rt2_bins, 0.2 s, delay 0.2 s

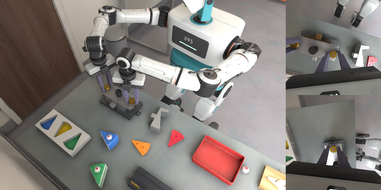R 527 -188 88, 0 0 -100, -99 10 0, 32. L 497 -31 88, 0 0 -100, -56 83 0, 36. Camera 833 434 832, -41 -47 -78, -72 70 -5

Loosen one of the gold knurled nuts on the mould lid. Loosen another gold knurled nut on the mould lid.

0 128 128 128 128 128 213 255 128 128 128 128 128 213 255
